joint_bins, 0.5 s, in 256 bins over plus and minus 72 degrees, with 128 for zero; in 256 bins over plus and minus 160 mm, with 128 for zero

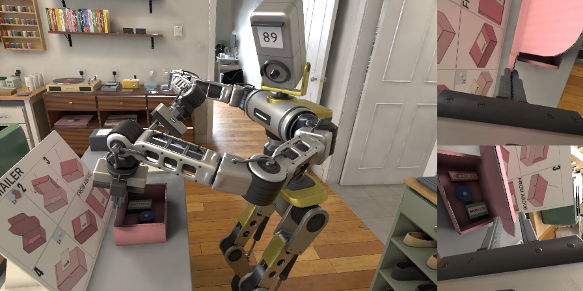R joints 102 24 -89 114 54 -85 8, 495 -14 228, 75 11 -66, 67 -14 73, 32. L joints 87 34 -70 65 91 -87 -72, 595 186 162, 16 -31 -94, -95 19 -23, 2. Torso joints 401. Base. Camera 569 800 574, -33 -86 -40, -94 34 4

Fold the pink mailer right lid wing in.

119 144 142 97 179 132 86 73 128 128 128 128 128 128 128 1 128 128 128 128
